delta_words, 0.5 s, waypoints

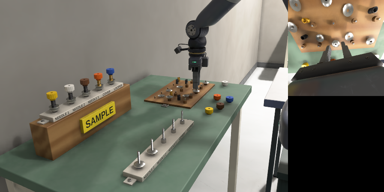R 198 361 1093, 0 100 0, 32 0 95, 35. Base. Camera 410, -2 35 94, 100 5 0

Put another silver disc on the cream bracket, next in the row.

R down 20 near 2 B500500500
